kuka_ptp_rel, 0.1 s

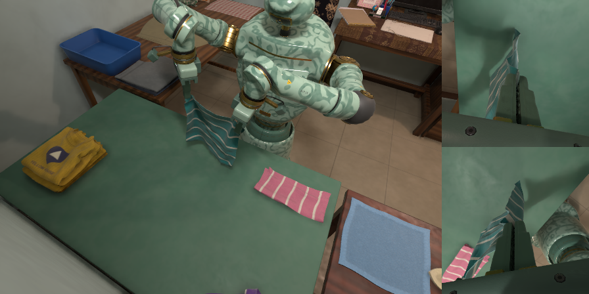R joints 144 30 -104 83 -102 123 50, 555 -168 1060, 1 -1 -100, -66 -75 0, 2. L joints 121 18 -78 82 145 -119 19, 557 26 1005, 1 -19 -98, 100 1 1, 2. Torso joints 168. Base. Camera 1053 218 1541, -57 -29 -77, -49 87 3

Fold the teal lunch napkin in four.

R: PTP_REL {A1 -0.29, A2 0.45, A3 0.45, A4 0.52, A5 -0.18, A6 -0.08, A7 4.21}
R: GRIP(5.5)
L: PTP_REL {A1 1.22, A2 -0.54, A3 -0.85, A4 -0.69, A5 1.50, A6 -1.23, A7 0.65}
L: GRIP(0.0)
